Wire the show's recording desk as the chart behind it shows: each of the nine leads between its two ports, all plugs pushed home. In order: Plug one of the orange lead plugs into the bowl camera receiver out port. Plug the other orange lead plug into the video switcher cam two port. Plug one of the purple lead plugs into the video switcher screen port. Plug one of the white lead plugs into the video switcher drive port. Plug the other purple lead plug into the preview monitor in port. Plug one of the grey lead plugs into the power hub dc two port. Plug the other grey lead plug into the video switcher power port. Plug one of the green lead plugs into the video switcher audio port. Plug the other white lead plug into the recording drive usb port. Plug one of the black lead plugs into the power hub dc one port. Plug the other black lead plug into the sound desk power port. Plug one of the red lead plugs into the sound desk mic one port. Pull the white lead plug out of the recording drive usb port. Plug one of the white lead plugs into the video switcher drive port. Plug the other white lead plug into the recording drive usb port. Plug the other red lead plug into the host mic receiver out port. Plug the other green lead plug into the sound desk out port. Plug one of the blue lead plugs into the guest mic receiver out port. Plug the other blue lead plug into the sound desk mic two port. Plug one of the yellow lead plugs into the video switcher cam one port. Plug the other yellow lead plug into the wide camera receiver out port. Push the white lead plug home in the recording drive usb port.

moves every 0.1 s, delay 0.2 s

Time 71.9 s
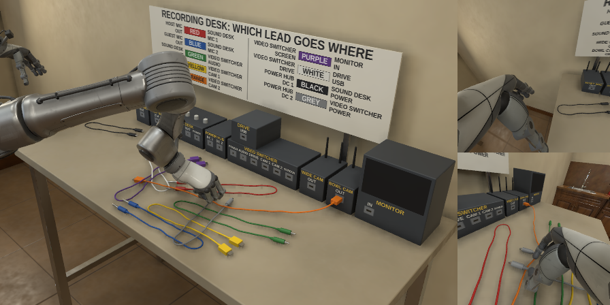C527 R487679534521591537587500450010t517532622i518570624m507547580r489543571e468573471 L323629657542591498494500400104t509510633i525388635m506387635r489387631e220566603

hold
R499491499
R498481499
R493472500500501500500
R485469502500503500500e494482500
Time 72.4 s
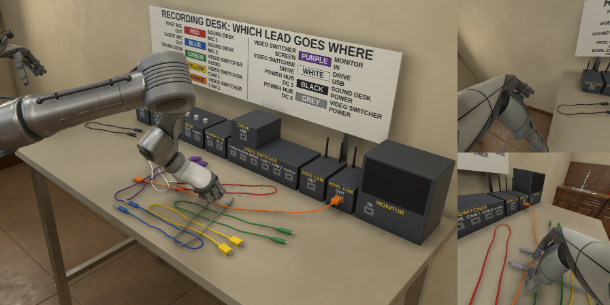C527 R487677534521591537587500450010t517532622i518570624m507547580r489543571e468571470 L323629657542591498494500400104t509510633i525388635m506387635r489387631e220566603

R472472506500505500500e494483513
R461478509500506500500e494488525
R455483510500507500500
R454486510500508500500
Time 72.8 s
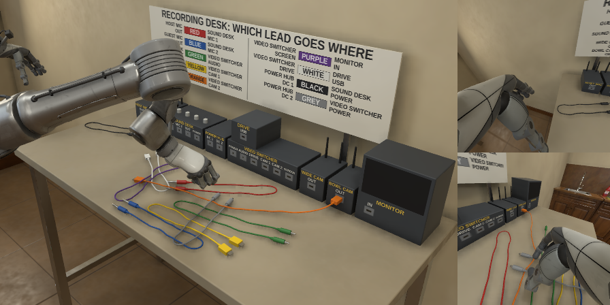C527 R479665536523590536584500446010t517532622i518570624m507547580r489543571e465564473 L323628657542591498494500400104t509510633i525388635m506387635r489387631e220566603

R459489508499507500500
R467491506499505500500
R476493504500504500500
R482495503500503501500
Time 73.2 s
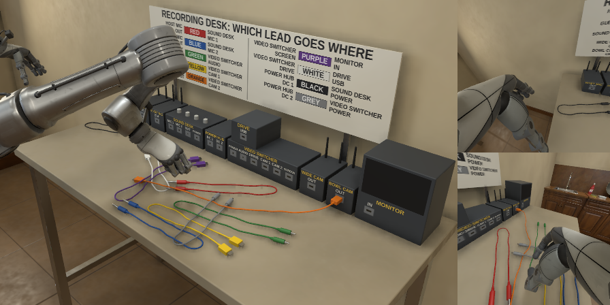C527 R462660540527590533578499438010t517532622i518570624m507547580r489543571e463562486 L323629658542591498494500400104t509510633i525388635m506387635r489387631e220566603

R487497502500502501500
R491498501
R494498500500501500500
R496498499
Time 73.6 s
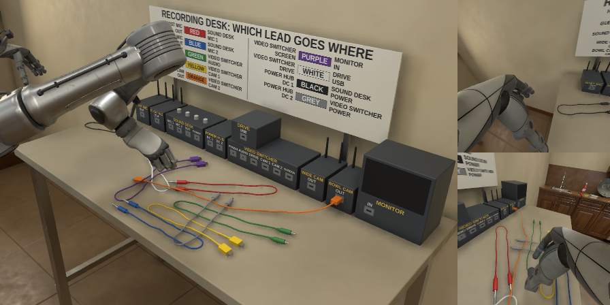C527 R455658541528591532576500435010t517532622i518570624m507547580r489543571e462562491 L323629657542591498494500400104t509510633i525388635m506387635r489387631e220566603

hold
hold
hold
hold
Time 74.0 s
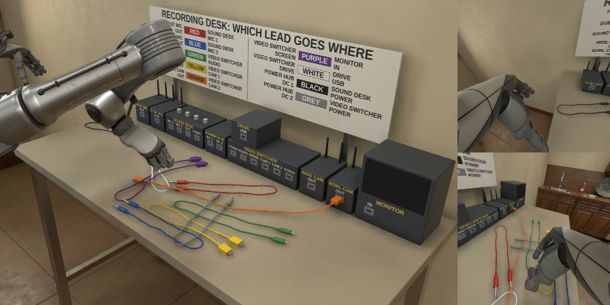C527 R453657542528591532575500434010t517532622i518570624m507547580r489543571e461562492 L323629657542591498494500400104t509510633i525388635m506387635r489387631e220566603

hold
Rt499497503i499505504
Rt497486510i498518511
Rt494470512i498533511
Rt494466508i500534505
Rt496473501
Rt498486498i501509498
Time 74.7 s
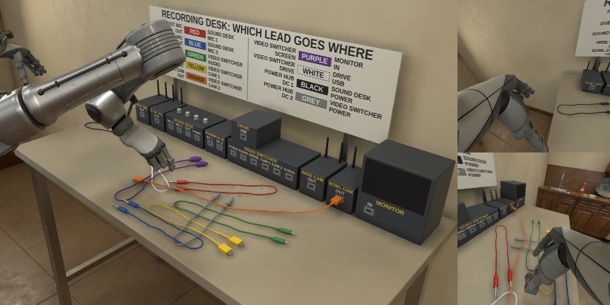C527 R453657542528591532575500434045t512511634i516597636m507547580r489543571e461562492 L323629657542591498494500400104t509510633i525388635m506387635r489387631e220566603

Rt499494498
hold
R499500499t500503500i499499500
R491501501500501500500t501507501i499496500
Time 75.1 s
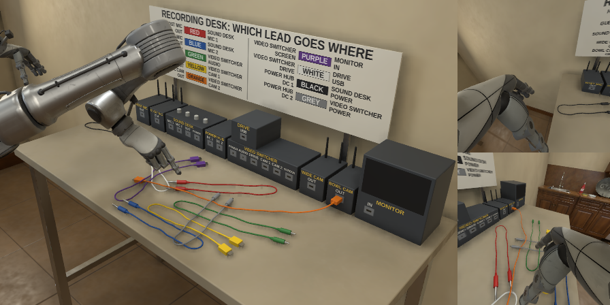C527 R453657542528591532575500434071t509491633i517610635m507547580r489543571e461562492 L323629657542591498494500400104t509510633i525388635m506387635r489387631e220566603

R480503503500503500500t502510501i500493500e494503524
R465506506500505500500t502510500i500493499e489507540
R455508509500507500500t502511500e484513551
R448510511500508501500t502510500i500494499e479518556
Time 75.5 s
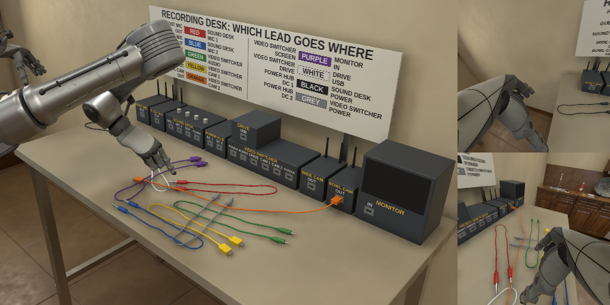C527 R448658543529590531573500432058t510499634i516602637m507547580r489543571e459563501 L323628657542591498494500400104t509510633i525388635m506387635r489387631e220566603

R449513511500508501500t502511500i500493500
R458519509500507501500t502511500i500490500
R470524508500505501500t502511500i500490500
R484525506500503501500t501509500i500489500
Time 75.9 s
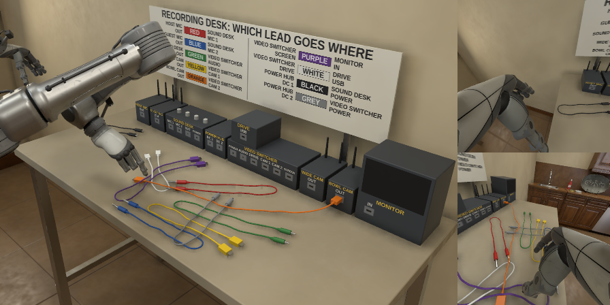C527 R427663547532591528566500425041t512512634i516593635m507547580r489543571e450572523 L323629658542591498494500400104t509510633i525388635m506387635r489387631e220566603

R494521503t501508500i500489500
R500515501t501506500i500489500
R501510500501500500500t501506500i500489500
R501506500t501508500i500489500
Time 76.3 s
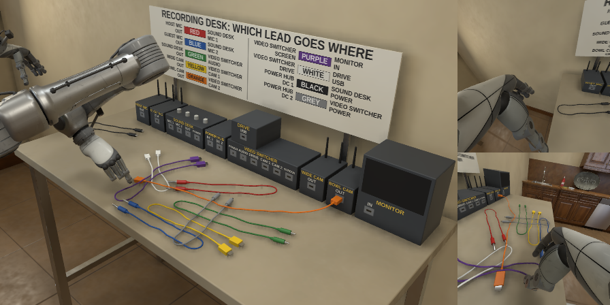C527 R422673550533591526562500422023t514524634i516579635m507547580r489543571e447580530 L323629658542591498494500400104t509510633i525388635m506387635r489387631e220566603

R500504499t501508500i500495500
Rt500502500i500496500
Rt500502500
Ri501496499
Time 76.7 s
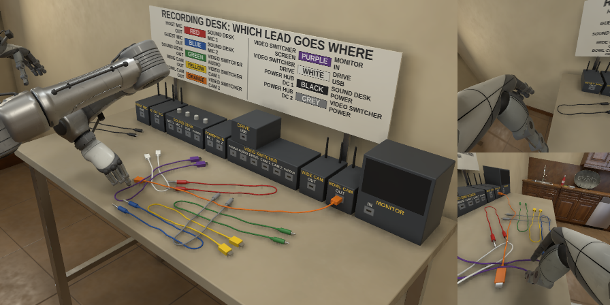C527 R422676550533591526562500422009t516532634i516569636m507547580r489543571e447582530 L323629657542591498494500400104t509510633i525388635m506387635r489387631e220566603

Rt501511497i502488496m500500498r500500498
R501500499t500501500i500499500m499500500r500501500
R502500501t500499500r500500501
R503502502t500505499i500497499m500500499r500500499
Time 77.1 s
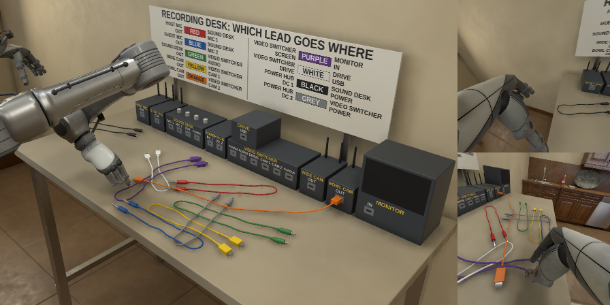C527 R422676550533591527562500422000t517537633i518560633m507547579r489543570e447582530 L323629657542591498494500400104t509510633i525388635m506387635r489387631e220566603

R504506503500501500500t500500501i500502501m500500501r500500501
R504511503t500504499i501496499m500501500r500500499
R504511502t499496501i499505501m500500501r500500501
R503509501
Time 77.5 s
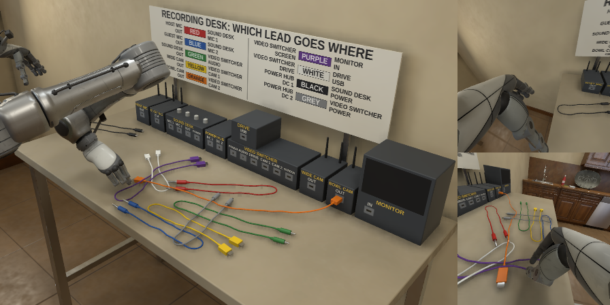C527 R423678552533591526562500421000t517538633i517562635m507547579r489544571e448584530 L323629657542591498494500400104t509510633i525388635m506387635r489387631e220566603

R503505500t499497501i499504501
R502503500
hold
hold
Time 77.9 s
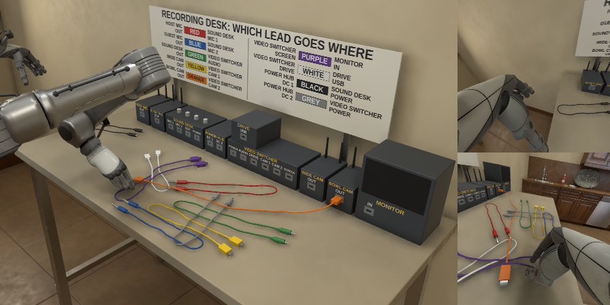C527 R425681553533591526562500421004t516535634i517565635m507547580r489544571e448586531 L323629657542591498494500400104t509510633i525388635m506387635r489387631e220566603

hold
Rt500503500i500497500
Rt501505500i501496500
Ri501495500
Rt501504500i501495500
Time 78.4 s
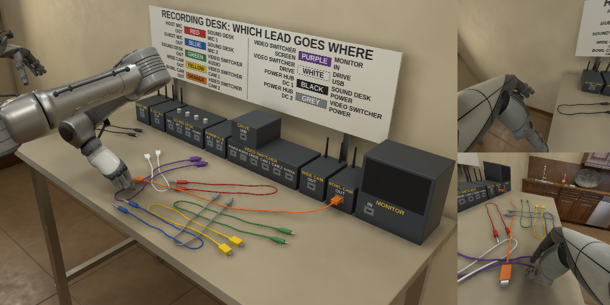C527 R425681553533591526562500421001t516537634i517563635m507547580r489544571e448586531 L323629657542591498494500400104t509510633i525388635m506387635r489387631e220566603

Rt501504500i500496500
Ri500495500
Rt500504500i500495500
Rt501504500i501494499
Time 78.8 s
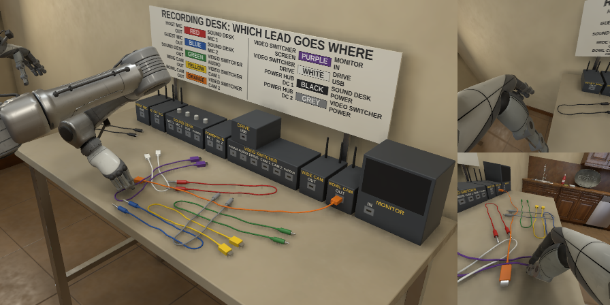C527 R425681553533591526562500421000t517542634i518559636m507547580r489544571e448586531 L323629657542591498494500400104t509510633i525388635m506387635r489387631e220566603

Rt501505500i501494498
Rt501506500
Rt501508500
Rt501509497i501493498
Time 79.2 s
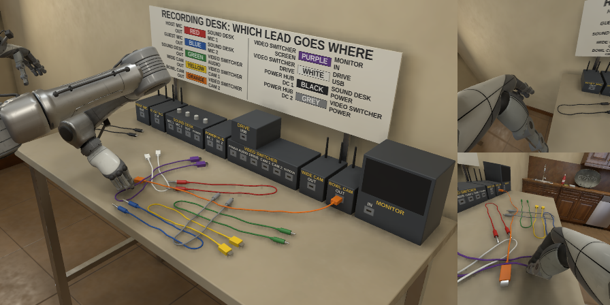C527 R425681553533591526562500421000t517543636i518555635m507547580r489544571e448586531 L323629657542591498494500400104t509510633i525388635m506387635r489387631e220566603

Rt502521491i503481492m500500497r500500497
Rt504532484i506469485
Rt504534483i506468483m500500496r500500497
Rt504534484m500500497r500500497
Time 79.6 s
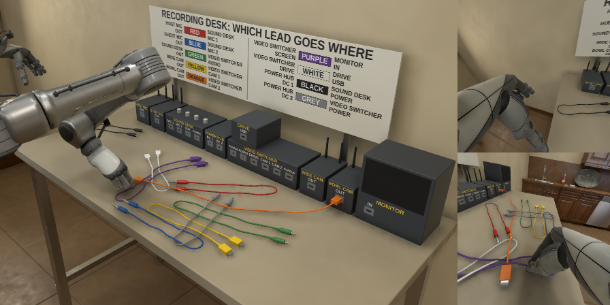C527 R425681553533591526562500421000t517545635i520555636m507547578r489544569e448586531 L323629657542591498494500400104t509510633i525388635m506387635r489387631e220566603

Rt505535483i506469482m500500497r500500497
Rt504535483m500500497r500500497
Rt504536483i506469483m500500497r500501497
Rt504535483m500500497r500501497
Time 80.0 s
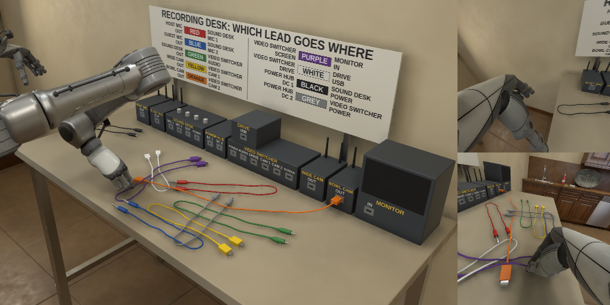C527 R425681553533591526562500421000t517544635i518553635m507547574r489544565e448586531 L323629657542591498494500400104t509510633i525388635m506387635r489387631e220566603

Rt504535483m500500497r500501497
R499499499t504535483m500500497r500501497
R498493502t504535483m500501498r500501498
R496487507t504535483m500501498r500501499
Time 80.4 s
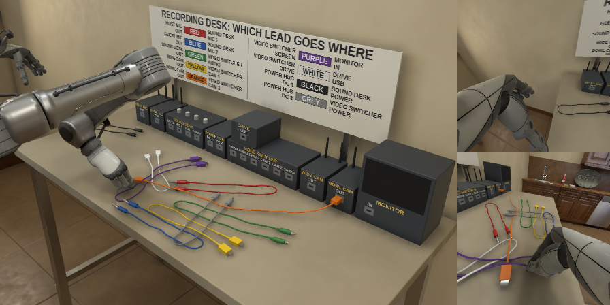C527 R425681553533591526562500421000t517545635i519554635m507547570r489545562e448586531 L323629657542591498494500400104t509510633i525388635m506387635r489387631e220566603

R492485515t504535483m500501499r500501499
R488487523t504535483m500501499
R485493527t504535483
R483499528t500501499i499502500m500500501r500500501
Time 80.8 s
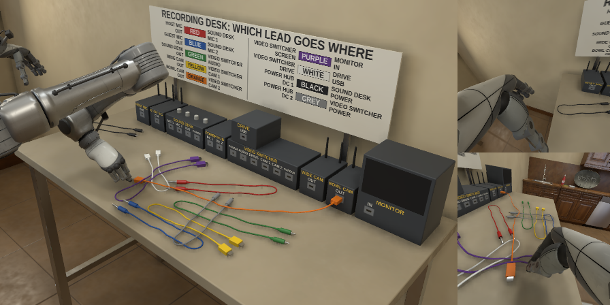C527 R421676559533591526562500421000t517545635i519554635m507548568r489546560e445583533 L323629657542591498494500400104t509510633i525388635m506387635r489387631e220566603

R483505526t500500499m500499505r500498505
R485509522t501506497i501496499m500499507r500498506
R488510515t502509496i502493497m501500500r500500501
R492509510t501505498i501496499m500500498
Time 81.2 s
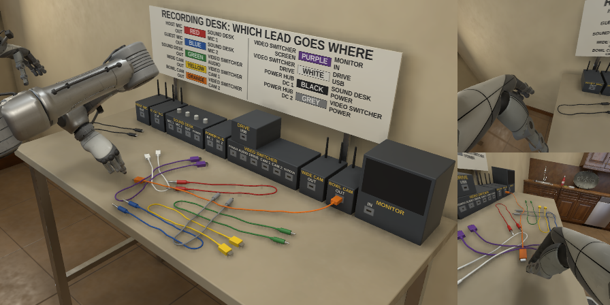C527 R415678570533591525561499421000t517543635i518557636m507547572r489545564e437586541 L323629658542591498494500400104t509510633i525388635m506387635r489387631e220566603

R495507506m500500499r500500499
R496506504t501503499i500501500m500499504r500499503
R497504502m500500505r500499504
R498502501m500500504r500499504
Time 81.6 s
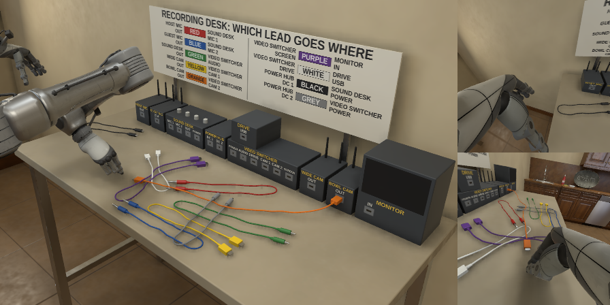C527 R412681574533591526562500421000t517542635i519555635m507547572r489545564e434589544 L323629657542591498494500400104t509510633i525388635m506387635r489387631e220566603

Rm500500503r500499503
Rm500500502
Rm500500502
Ri500502500r500500501
hold
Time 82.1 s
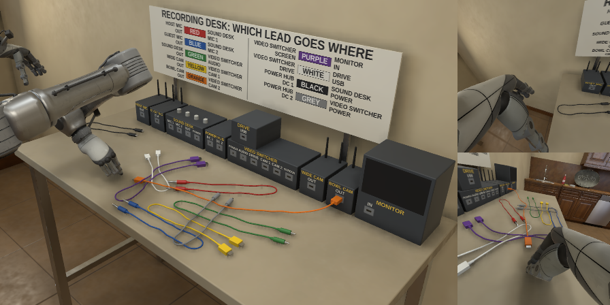C527 R411682575533591526562500421000t517542635i519554635m507547578r489544569e434590545 L323629657542591498494500400104t509510633i525388635m506387635r489387631e220566603

Rt500501499i499504501
Rt499493500i499512502m500500501r500500501
Rt498485499i499514500m500500502r500500502
Rt498485499i498520501
Ri498517500
Rt499497500i498508499
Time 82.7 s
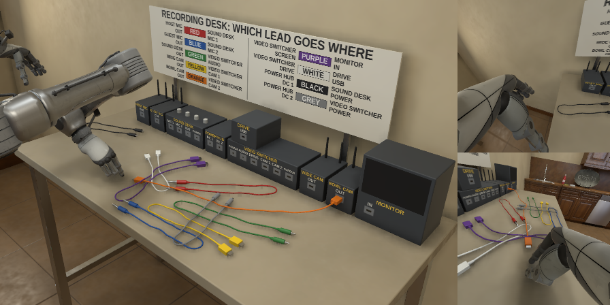C527 R411682575533591526562500421011t515529634i518567636m507547580r489543571e434590545 L323629657542591498494500400104t509510633i525388635m506387635r489387631e220566603

hold
hold
hold
Rt500501500
hold
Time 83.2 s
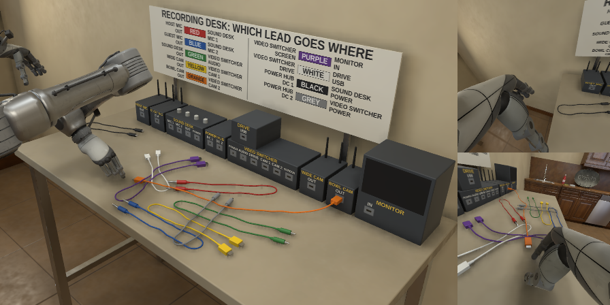C527 R411682575533591526562500421018t515527634i516575636m507547580r489544571e434590545 L323629657542591498494500400104t509510633i525388635m506387635r489387631e220566603

hold
R504497491500499500500i500499500
R508494482t500503500i500496500
R511492475500499500500
R513492472500499500500t500503500i500496500
R514491470500499500500t500503500i500496500
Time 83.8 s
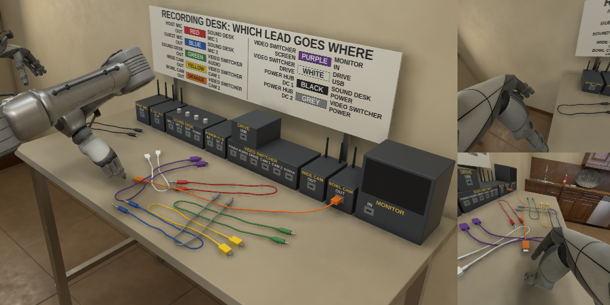C527 R414680569533591527563500422014t515529634i516572636m507547580r489544571e437588541 L323629657542591498494500400104t509510633i525388635m506387635r489387631e220566603

R513491470500499500500t500503500i500496500
R513492471500499500500t500503500e513488484
R513494473499499500500t500503500
R511500481499499500500t500501500i500501500
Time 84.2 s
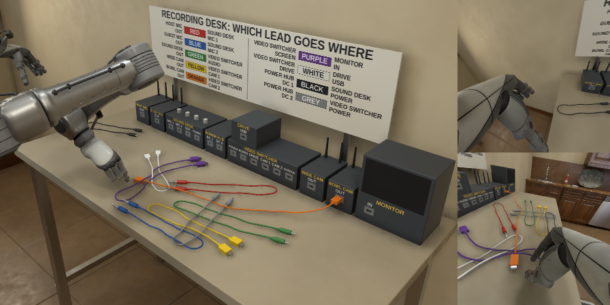C527 R420677557532591528565501424009t516532634i516568636m507547580r489544571e444583534 L323629657542591498494500400104t509510633i525388635m506387635r489387631e220566603

R509506489t501505499i501493498m500500499r500500499
R507511497t500499500i501500500m499500500r500500501
R506512501t500501500i501500500r500500501
R504510502t501508498i501494498m500500499r500500498
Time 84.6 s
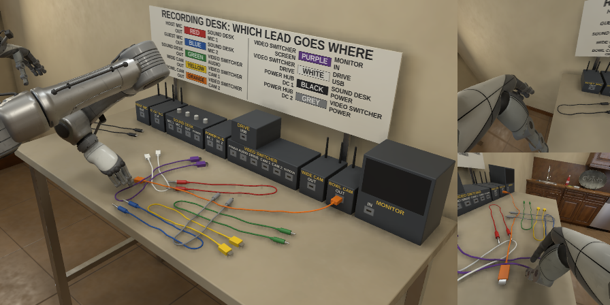C527 R424679552532591528565500424003t516536633i517564635m507547579r489544571e447583530 L323629657542591498494500400104t509510633i525388635m506387635r489387631e220566603

R503507501t503517495i502484494m500500496r500500497
R502505500t504519494i503482493r500500497
R501503500t498493502i498509503m500500502r500500502
Rt499495502i498506502r500500502
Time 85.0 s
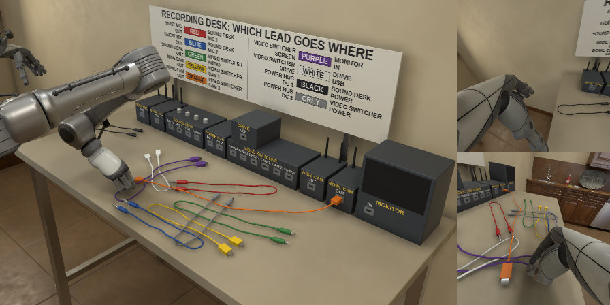C527 R425683553532591527565500424000t518543632i519558633m507547577r489544569e448586531 L323629657542591498494500400104t509510633i525388635m506387635r489387631e220566603

R500500499t500500501i499500500m501500500r500500499
Rt499496501i499503501m500500501r500500501
Rr500500501
Rt500499501i500503501
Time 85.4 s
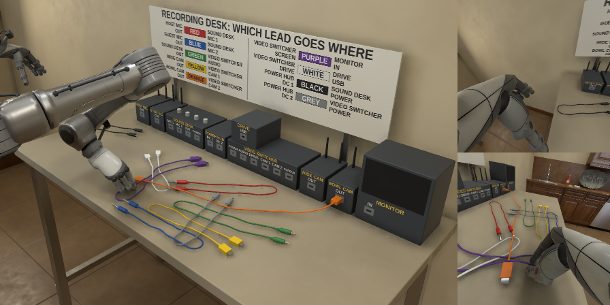C527 R425683554532591527565500424000t517540633i517562634m507547578r489543570e448586531 L323629657542591498494500400104t509510633i525388635m506387635r489387631e220566603

Rt500503501i500496500
hold
Rt501505500i500495500
Rt501506500i501495500
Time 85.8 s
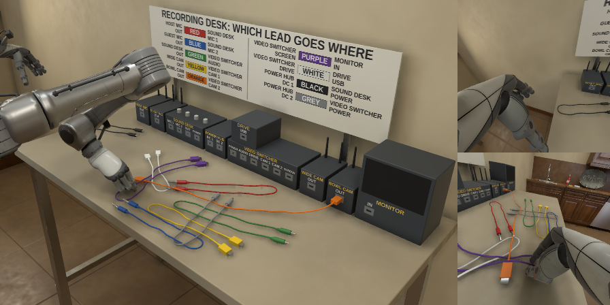C527 R425683554532591527565500424000t517539635i517562636m507547580r489544571e448586531 L323629657542591498494500400104t509510633i525388635m506387635r489387631e220566603

Rt501506500i501495500
Rt501506500i501495500
Rt502508499i501493499
Ri501492498
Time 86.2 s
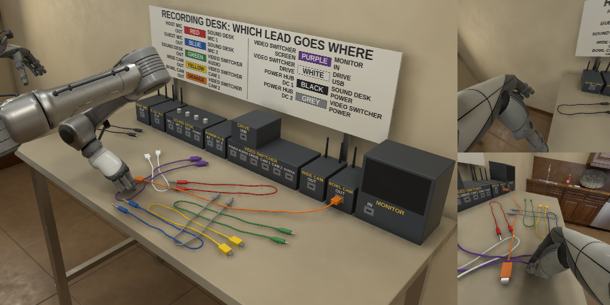C527 R425683554532591527565500424000t517543636i518559637m507547580r489544571e448586531 L323629657542591498494500400104t509510633i525388635m506387635r489387631e220566603

Rt501511497i501490497
Rt503523491i504478491m500500497r500500497
Rt504534485i506469485
Rt505536483i507467483m500500496r500500497
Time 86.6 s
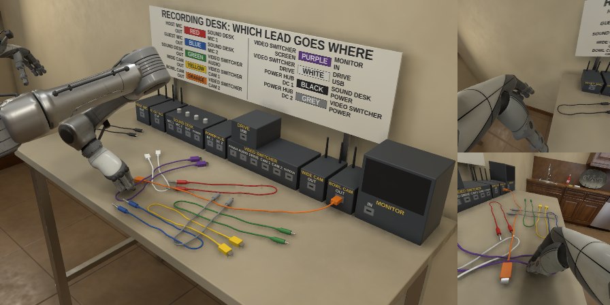C527 R425683554532591527565500424000t517545636i518557636m507547580r489544571e448586531 L323629657542591498494500400104t509510633i525388635m506387635r489387631e220566603

Rt504534483m500500497r500500497
Rt504533483m500500497r500500497
Rt504533483m500500497r500500497
R500499499t504534483m500500497r500501497
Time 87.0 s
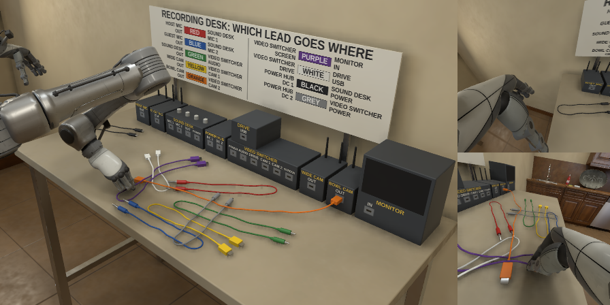C527 R425683554532591527565500424000t518546635i518556636m507547575r489544566e448586531 L323629657542591498494500400104t509510633i525388635m506387635r489387631e220566603

R499492501t504534483m500500497r500501497
R497484504t504532485i506470485m500500497r500501497
R493479512t503524491i504478491m500500497r500501497
R488479519t502517494i503484494m500500497
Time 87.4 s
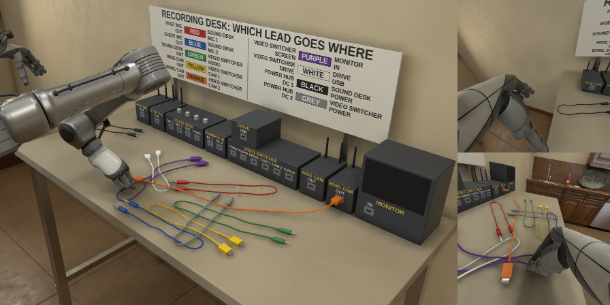C527 R425680554532591527565500424000t518546635i518556636m507547571r489545562e447584531 L323629657542591498494500400104t509510633i525388635m506387635r489387631e220566603

R484487525t502518494m500501498r500501499
R482497528t502520493i502483493m500501498r500501499
R482507527t503523492i503480492m500501499
R484512523t503526490i499477489
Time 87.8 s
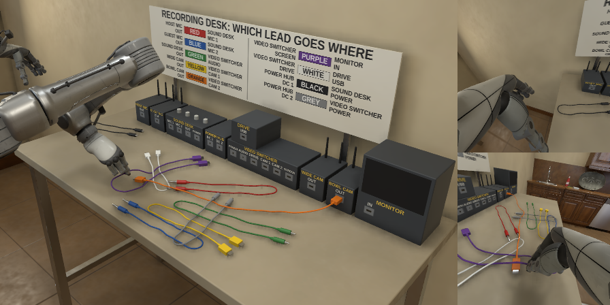C527 R419675565532591527565500424000t518546636i523555636m507548568r489546560e441581536 L323629657542591498494500400104t509510633i525388635m506387635r489387631e220566603

R488512516t504530488i496479489
R491510511t504533486i503474486
R494509506t504533487i504474487
R496507504t503525491i502482492r500501500
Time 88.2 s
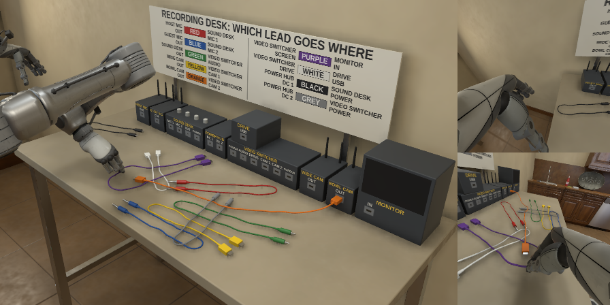C527 R413680573532591527565500424000t517544636i520553635m507548567r489546560e435587543 L323629658542591498494500400104t509510633i525388635m506387635r489387631e220566603

R498505502t503522493i502485494
R499502501t503522493
R499501499t503522493
Rt503523493
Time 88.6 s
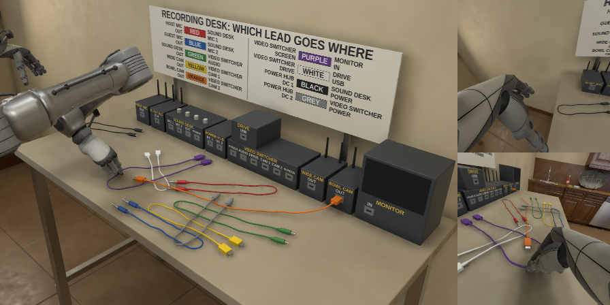C527 R412682574532591527565500424000t517543636i519553635m507548567r489547560e434589544 L323629657542591498494500400104t509510633i525388635m506387635r489387631e220566603

Rt503523493
R500499499t503523493
Rt502521493r500499500
Rt501514496i501492497m500500502r500499502
